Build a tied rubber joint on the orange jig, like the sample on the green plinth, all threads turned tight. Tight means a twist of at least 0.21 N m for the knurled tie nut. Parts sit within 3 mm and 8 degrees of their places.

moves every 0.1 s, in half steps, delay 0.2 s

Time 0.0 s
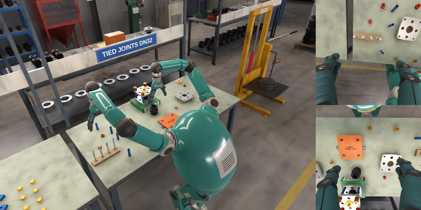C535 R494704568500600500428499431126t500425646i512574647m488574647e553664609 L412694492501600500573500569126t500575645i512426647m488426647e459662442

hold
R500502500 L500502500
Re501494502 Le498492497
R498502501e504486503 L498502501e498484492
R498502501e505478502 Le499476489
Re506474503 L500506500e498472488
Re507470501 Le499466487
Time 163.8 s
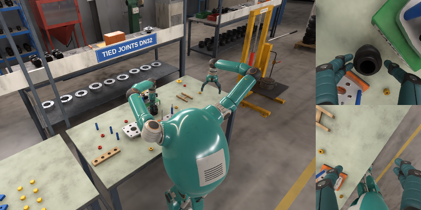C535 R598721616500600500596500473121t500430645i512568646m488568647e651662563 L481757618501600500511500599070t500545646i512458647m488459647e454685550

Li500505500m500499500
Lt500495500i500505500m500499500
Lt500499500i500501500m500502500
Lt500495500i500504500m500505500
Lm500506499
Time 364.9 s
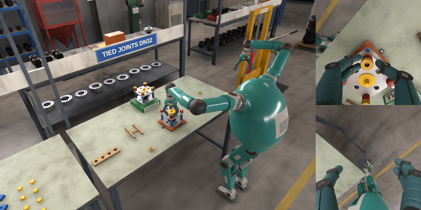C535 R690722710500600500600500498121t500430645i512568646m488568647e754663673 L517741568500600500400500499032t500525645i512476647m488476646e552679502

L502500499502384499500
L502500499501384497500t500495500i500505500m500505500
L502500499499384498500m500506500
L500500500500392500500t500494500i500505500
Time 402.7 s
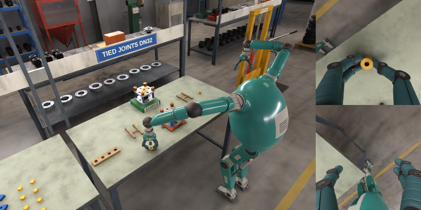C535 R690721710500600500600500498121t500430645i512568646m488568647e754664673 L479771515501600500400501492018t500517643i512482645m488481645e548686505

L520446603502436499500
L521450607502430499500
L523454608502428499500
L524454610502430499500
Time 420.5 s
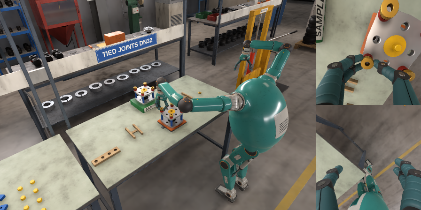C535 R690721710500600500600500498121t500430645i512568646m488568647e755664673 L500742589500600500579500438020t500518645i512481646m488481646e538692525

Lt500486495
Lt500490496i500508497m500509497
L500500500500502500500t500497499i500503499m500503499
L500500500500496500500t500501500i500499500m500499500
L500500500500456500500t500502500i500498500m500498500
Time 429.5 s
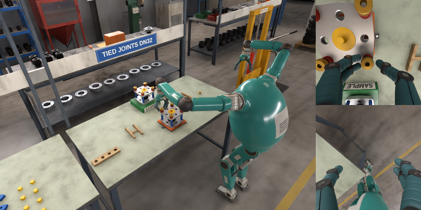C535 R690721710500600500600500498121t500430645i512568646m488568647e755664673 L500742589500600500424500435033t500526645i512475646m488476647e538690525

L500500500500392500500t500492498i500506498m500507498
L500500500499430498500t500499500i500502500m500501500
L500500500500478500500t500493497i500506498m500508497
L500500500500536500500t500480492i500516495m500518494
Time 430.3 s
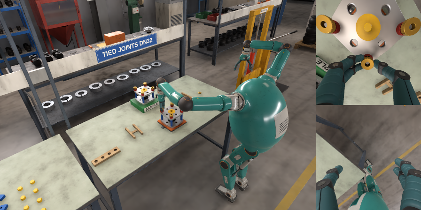C535 R690721710500600500600500498121t500430645i512568646m488568647e755664673 L500742589500600500479500402019t500518644i512483646m488481646e538689525

L498500501501606502500m500528487
L498498501499606503500t500470483
L501498502499606503500e499496503
L501500502498606501500
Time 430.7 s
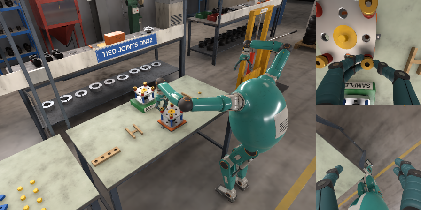C535 R690721710500600500600500498121t500430645i512568646m488568647e755664673 L499742589500600501416501446018t500517644i512483646m488481646e538690525

L501500502500606500500
L501500502500608500500
L503500501499608503500
L503500501499606503500
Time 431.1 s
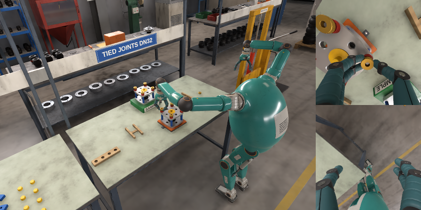C535 R690721710500600500600500498121t500430645i512568646m488568647e755664673 L499742589500600500402500521018t500518644i512483646m488482646e538690525

L503500501500606500500
L503500501500606500500
L503500498501600502500
L503498498501564502500e501490497
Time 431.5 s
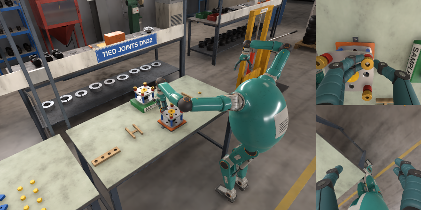C535 R690721710500600500600500498121t500430645i512568646m488568647e755664673 L500742590500600500447500585018t500518644i512483646m488482646e538691526

hold
hold
hold
L502500499500514500500
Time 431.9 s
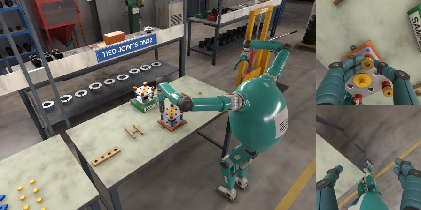C535 R690722710500600500600500498121t500430645i512568646m488568647e755664673 L500742590500600500492500600018t500518644i512483646m488482646e538690526

L502500499500528500500
L503500498500534500500
L502500499500534500500
L502498499500534500500
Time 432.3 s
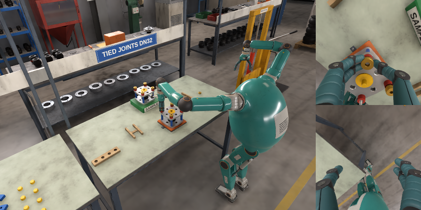C535 R690721710500600500600500498121t500430645i512568646m488568647e755664673 L500742590500600500502500600018t500518644i512483646m488482646e538690526

L503498498500534500500
L503500496500536500500
L501500497500534500500
L501498497500520500500
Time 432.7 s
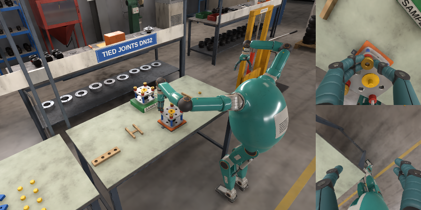C535 R690722710500600500600500498121t500430645i512568646m488568647e755664673 L500742590500600500528500596018t500518644i512483646m488482646e538691526

hold
hold
L501500497500514500500
L501500497500528500500
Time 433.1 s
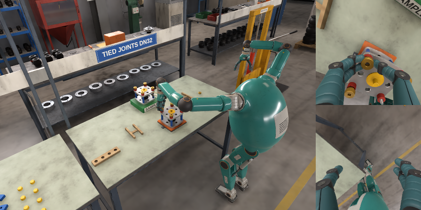C535 R690722710500600500600500498121t500430645i512568646m488568647e755664673 L500742590500600500543500591018t500518644i512483646m488482646e538691526

L503498496500534500500
L501500497500536500500
L501500497500536500500
L503498496500534500500
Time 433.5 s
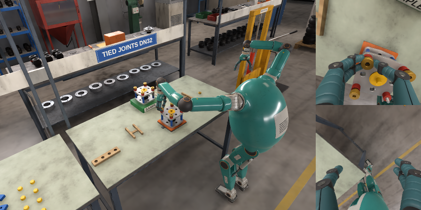C535 R690721710500600500600500498121t500430645i512568646m488568647e755664673 L500742590500600500557500582018t500518644i512483646m488482646e538691526

L501500497500534500500
L501500497500534500500
L501498497500522500500
hold
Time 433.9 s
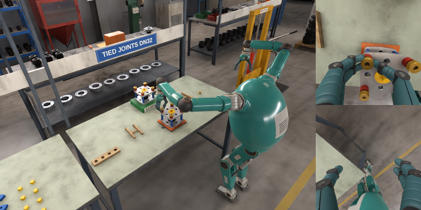C535 R690722710500600500600500498121t500430645i512568646m488568647e755664673 L500742590500600500576500565018t500518644i512483646m488482646e538691526

hold
L501498497500508500500
L501500497500516500500
L500500496500518500500
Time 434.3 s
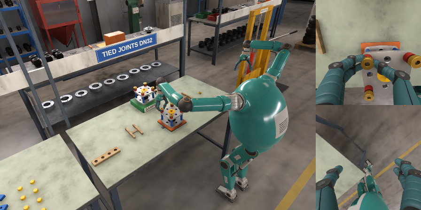C535 R690722710500600500600500498121t500430645i512568646m488568647e755664673 L500742590500600499582500557018t500518644i512483646m488482646e538691526

L500498496500518500500
L501498497500520500500
L501500497500520500500
L500500496500520500500
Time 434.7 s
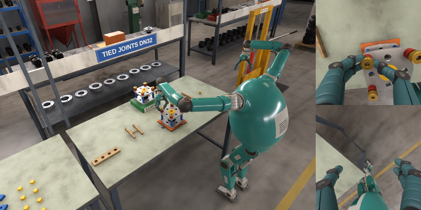C535 R690722710500600500600500498121t500430645i512568646m488568647e755664673 L500742590500600500588500547018t500518644i512483646m488482646e538692525

L500500496500518500500
L500500496500512500500
hold
hold
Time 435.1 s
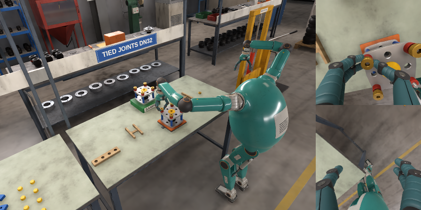C535 R690722710500600500600500498121t500430645i512568646m488568647e755664673 L500742590500600500594500534018t500518644i512483646m488482646e538692525

L500500496500508500500
L500500496500516500500
L500498496500520500500
L500500496500520500500
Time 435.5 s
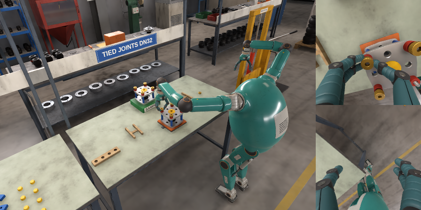C535 R690722710500600500600500498121t500430645i512568646m488568647e755664673 L500742590500600500595500531018t500518644i512483646m488482646e538692525

L501500497500520500500
L499500498500520500500
L499500498500520500500i500527487m500526488
L500500500500518500500
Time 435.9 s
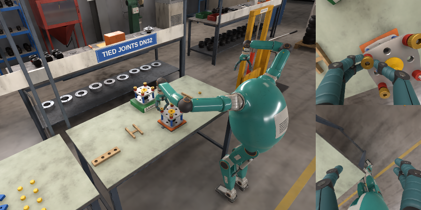C535 R690721710500600500600500498121t500430645i512568646m488568647e755664673 L500742589499600500598501517018t500518644i512482646m488483646e538692525

L500500500500512500500
hold
hold
Lt500476488i500522491m500518492
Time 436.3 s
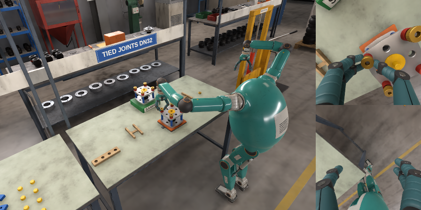C535 R690721710500600500600500498121t500430645i512568646m488568647e755664673 L500742589499600500600501506018t500518644i512481646m488484646e538692525

Lt500492497i500508498m500507498
Lt500501500i500499500m500499500
Lt500502500i500498500m500498500
Lt500503500i500497500m500497500
Lt500503500i500497500m500497500
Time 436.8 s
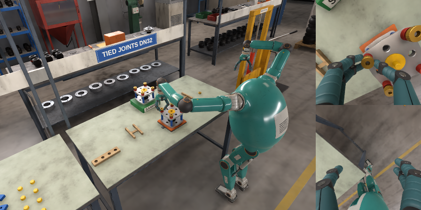C535 R690721710500600500600500498121t500430645i512568646m488568647e755664673 L500742589499600500600501505022t500520644i512479647m488482646e538692525

Li500497500m500497500
Lt500501500i500498500
Lt500498501i500504500m500504500
hold
Lt500497501i500505500
Lt500496500i500505500m500499500
Lt500499500i500501500m500501500
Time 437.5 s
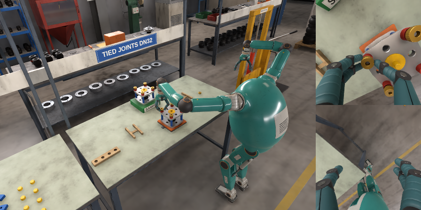C535 R690721710500600500600500498121t500430645i512568646m488568647e755664673 L500742589499600500600501505024t500521645i512479647m488481647e538692525

Lt500487495i500510496m500511496
Lt500478489i500518492m500520492
Lt500476489i500520492m500521492
Lt500477489i500520492
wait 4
L501496502
hold
hold
L501498502500508500500
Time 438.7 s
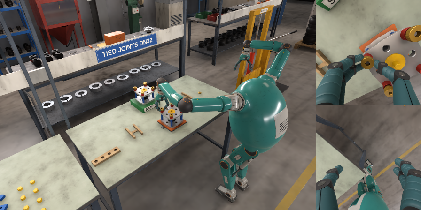C535 R690721710500600500600500498121t500430645i512568646m488568647e755664673 L500742589499600500600501505019t500518645i512481646m488483646e538692525

L500498500500516500500
L500496500500518500500t500476488i500521492m500520492
L501498502500518500500t500472486i500523490m500522490
L501498502500520500500t500469483i500526488m500524488
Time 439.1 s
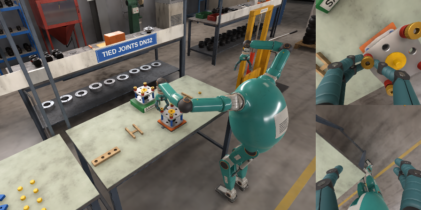C535 R690721710500600500600500498121t500430645i512568646m488568647e755664673 L500742589499600500600501498019t500518645i512481646m488484646e538692525

L501498502502520499500t500468482i500527488m500525488
L501498502502520499500
L501498502500522500500
L501498502500522500500
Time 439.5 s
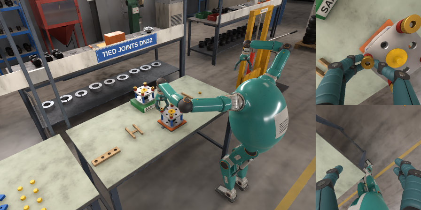C535 R690721710500600500600500498121t500430645i512568646m488568647e755664673 L500742589500600500599500485018t500518644i512481646m488484646e538692525

L502498503500520500500
L502498503500512500500i500529487m500523489
hold
hold
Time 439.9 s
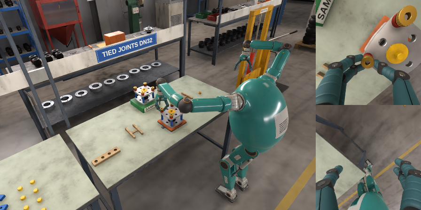C535 R690721710500600500600500498121t500430645i512568646m488568647e755664673 L500742588500600500596500472017t500518644i512481646m488486646e538692524

L503498505500510500500
L503498505500518500500
L503498505500520500500
L503498505502520499500
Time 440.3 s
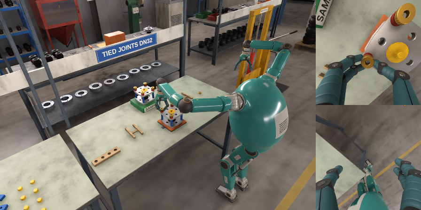C535 R690721710500600500600500498121t500430645i512568646m488568647e755664673 L500742588499600500595500468017t500518644i512481646m488487646e538692524

L503498505502522499500m500520490
L504498507500522500500
L504498507500522500500
L507498508500520500500i500531486m500518491e499494503
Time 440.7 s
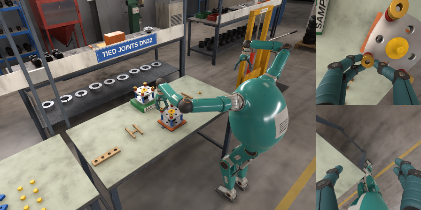C535 R690721710500600500600500498121t500430645i512568646m488568647e755664673 L500742588499600500589501455016t500517644i512480647m488488645e538692524

hold
hold
L507496508501504497500
hold
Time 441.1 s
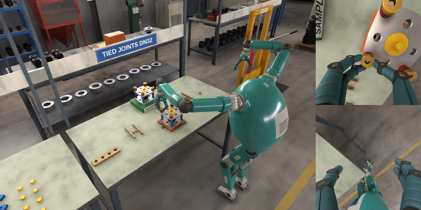C535 R690721710500600500600500498121t500430645i512568646m488568647e755664673 L500742588499600500585501447015t500517644i512479647m488489645e538691524

Lt500470483i500532484m500516492
Lt500477489i500525490m500512495
Lt500492497i500509497m500504498
Lt500501500i500499500m500499500
Lt500502500i500498500m500498500
Lt500503500i500497500m500498500
Lt500504500i500497500m500497499
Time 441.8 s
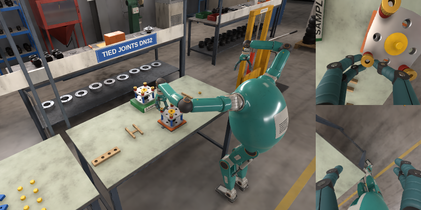C535 R690721710500600500600500498121t500430645i512568646m488568647e755664673 L500742588500600500584500446018t500518644i512478647m488488645e538691524

L504500507500500500500t500506501m500491500
Lt500506501i500499500m500490500
Lt500503501i500501500m500490501
Lm500495500
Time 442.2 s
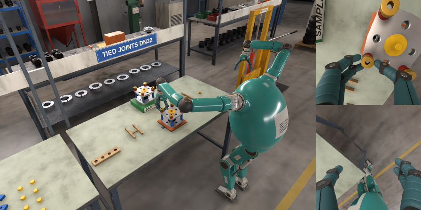C535 R690721710500600500600500498121t500430645i512568646m488568647e755664673 L500742589500600500584500445027t500522645i512475647m488482646e538691525

L501500497500494500500m500499500
L499500498500470500500m500502500
L500500500500446500500
L501500502500432500500
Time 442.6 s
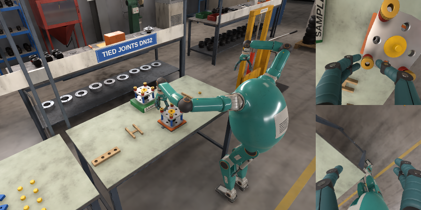C535 R690721710500600500600500498121t500430645i512568646m488568647e755664673 L500742589500600500585500447034t500525645i512475647m488474646e538691525

L501500502500434500500
L500500500500460500500
L500500500500486500500
hold
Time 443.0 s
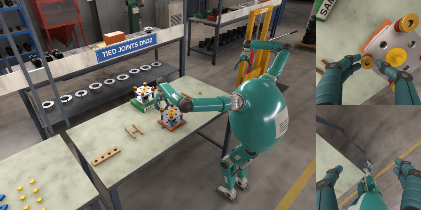C535 R690721710500600500600500498121t500430645i512568646m488568647e755664673 L500742589500600500599500488033t500525646i512476647m488476646e538691525

Lt500496500i500505499m500503500
Lt500490500i500506499m500510500
Lt500495500
Lt500495500i500505500m500504500
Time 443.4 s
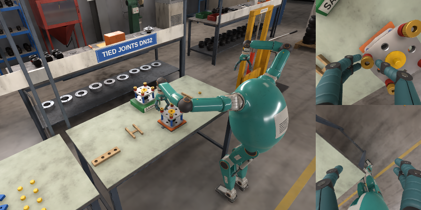C535 R690721710500600500600500498121t500430645i512568646m488568647e755664673 L500742589500600500600500495030t500524646i512477647m488477646e538691525

Lt500494498i500505499m500504499
Lt500480491i500515495m500513494
Lt500469483i500524489m500523489
Lt500467480i500527487m500526487
Lt500467481i500527488m500526488
Lt500470483i500525489m500524490
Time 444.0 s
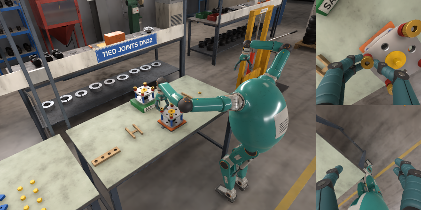C535 R690721710500600500600500498121t500430645i512568646m488568647e755664673 L501742589500600500600500495019t500518645i512481646m488482646e538692525

Lt500475488i500521492m500519493
Lt500477489i500519492m500518493
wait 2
L500498500500508500500
L500498500500516500500
L500500500500518500500t500475488i500521492m500519493
L500500500500518500500t500472485i500524490m500522491
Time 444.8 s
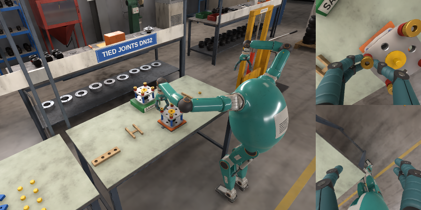C535 R690721710500600500600500498121t500430645i512568646m488568647e755664673 L501742589499600500600501493019t500517645i512481646m488482646e538691525

L500498500500520500500t500469483i500526488m500524489
L500498500500520500500t500468482i500528488m500525489
L500500500500520500500
L500500500500522500500
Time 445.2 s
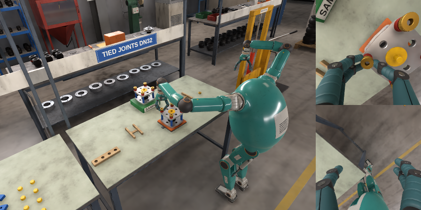C535 R690721710500600500600500498121t500430645i512568646m488568647e755664673 L500742589499600500598501480018t500517645i512481646m488483646e538692525

L501498502500522500500
L499498503501520497500
hold
L502500503500506500500
